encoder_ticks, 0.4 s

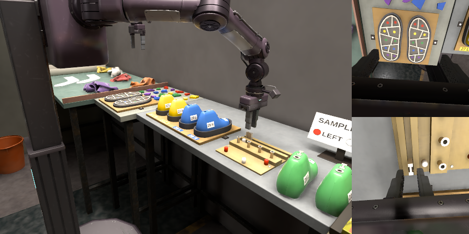R joints 89 47 -117 63 -64 12 18, 555 -407 76, 0 0 -100, -100 -1 0, 23. L joints 144 51 -143 98 -79 29 125, 482 358 328, 0 0 -100, 0 -100 0, 110. Torso joints 870. Base. Camera -178 -926 430, 55 76 -35, 81 -59 0
3060,2582,714,2762,1318,2182,2257,23,3681,2630,426,3161,1145,2379,3465,110,870,0,0,2048

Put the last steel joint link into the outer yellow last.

3056,2582,715,2764,1321,2180,2259,23,3681,2629,426,3161,1145,2379,3465,110,870,0,0,2048
